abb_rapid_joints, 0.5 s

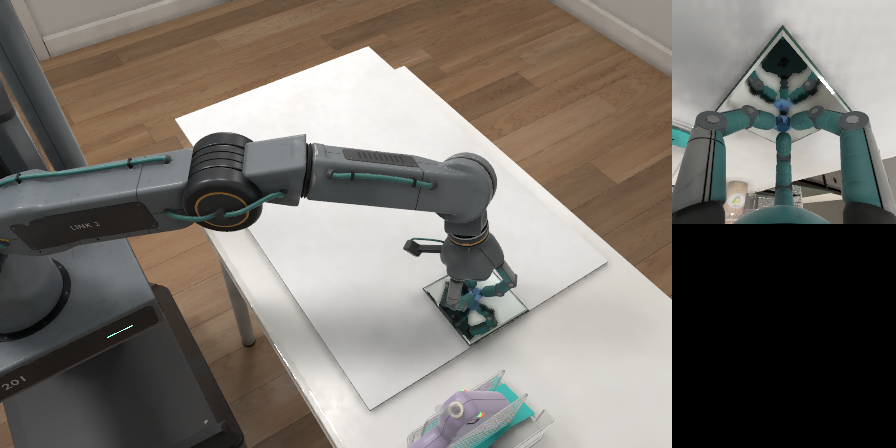R joints -60 70 30 -26 77 -65, 458 647 25, 19 18 -97, -25 96 13, 18, tips 0 -19 133, 15 8 133, -15 8 133. Torso joints 369. Camera 766 186 840, -53 33 -78, 53 85 0
MoveAbsJ [-59.7,70.5,29.9,-26.1,77.0,-64.7], vmax, fine, tool0;
g_MoveTo 18.5;
Set_thumb [0.0,-18.6,132.6];
Set_index [14.5,8.0,132.8];
Set_middle [-14.6,7.9,132.9];
Set_torso [368.9];

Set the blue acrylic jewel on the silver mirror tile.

MoveAbsJ [-59.7,71.3,30.4,-25.6,74.9,-63.8], vmax, fine, tool0;
g_MoveTo 3.5;
Set_thumb [0.0,-14.9,130.6];
Set_index [9.6,5.4,129.6];
Set_middle [-9.4,5.5,129.6];
